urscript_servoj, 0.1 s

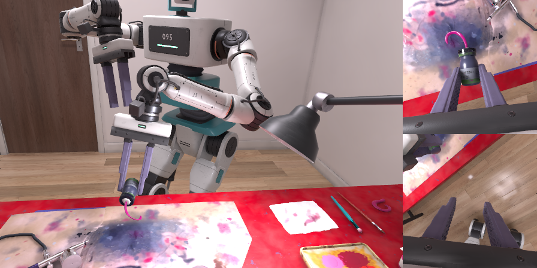R joints 97 7 -81 87 -86 83 -100, 449 99 227, 10 27 -96, 3 -96 -27, 52. L joints 49 38 -39 93 48 -97 72, 572 281 82, 30 1 -95, 62 -76 19, 33. Torso joints 306. Camera 931 732 454, -75 -54 -38, -60 80 5
servoj([1.6942, 0.1187, -1.4212, 1.5109, -1.5093, 1.4573, -1.7460]) # right
rq_move(152) # right
servoj([0.8601, 0.6650, -0.6726, 1.6222, 0.8304, -1.6947, 1.2576]) # left
rq_move(189) # left
set_torso([0.306])

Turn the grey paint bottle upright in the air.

servoj([1.5684, 0.1458, -1.4420, 1.6128, -1.7056, 1.1788, -1.6897]) # right
servoj([0.7958, 0.6993, -0.5083, 1.6595, 0.9679, -1.7220, 1.4374]) # left
rq_move(208) # left
